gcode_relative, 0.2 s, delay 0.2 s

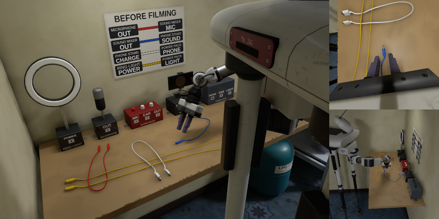R 544 231 64, -27 43 -86, 86 52 -1, 25. Base. Camera -315 352 583, 90 -5 -44, -9 -99 -7

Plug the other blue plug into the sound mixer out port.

G91 G1 X-0.8 Y0.1 Z0.2 A0.0 B0.0 C-0.2 S25.1
